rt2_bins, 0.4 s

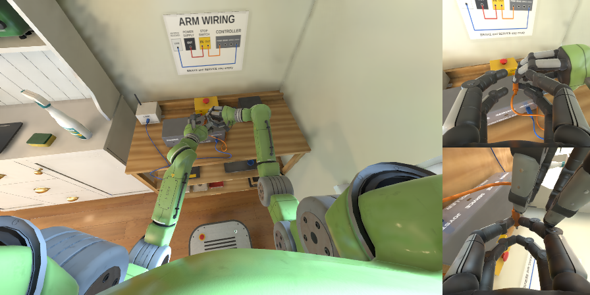R 623 -21 188, 41 83 -37, 13 35 93, 4, tips 18 -9 145, 18 11 146, -18 4 145, -18 -5 145. L 577 5 220, 90 -32 -31, -33 -94 0, 28, tips 18 22 146, 18 -22 147, -18 -22 147, -18 22 147. Base. Camera 102 -10 727, 53 -7 -85, -14 -99 0

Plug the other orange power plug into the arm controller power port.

0 128 128 128 128 128 128 255 128 128 128 128 128 128 128 128 128 128 128 128 133 127 117 127 126 129 197 128 128 128 128 128 128 128 128 128 128 128 128 128 128 128
